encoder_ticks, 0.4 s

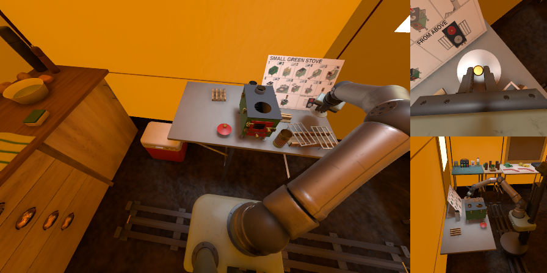R joints 51 51 30 74 -41 34 27, 660 -413 102, 42 -28 -86, -56 -83 0, 19. Torso joints 387. Base. Camera 4 159 667, 56 8 -82, 13 -99 0
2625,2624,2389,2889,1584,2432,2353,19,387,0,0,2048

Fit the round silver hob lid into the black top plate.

2645,2477,2426,3057,1619,2419,2360,0,387,0,0,2048
